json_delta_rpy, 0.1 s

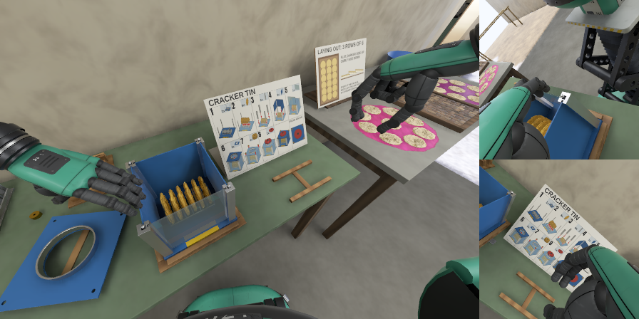R 363 -290 361, 0 1 -100, 88 48 1, 31, tips 15 24 124, 23 70 125, 7 70 125, -10 40 66, -22 39 59. L 312 243 228, -3 -4 -100, 26 97 -5, 96, tips 15 35 107, 21 -128 108, 4 -129 109, -12 -130 105, -31 -124 85. Base. Head -7 42. Camera 123 -10 545, 67 -9 -74, -12 -99 1

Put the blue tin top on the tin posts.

{"left": {"position": {"x": -0.7, "y": 22.6, "z": -1.6}, "rotation": {"roll": 0.1, "pitch": -0.1, "yaw": 6.7}}}
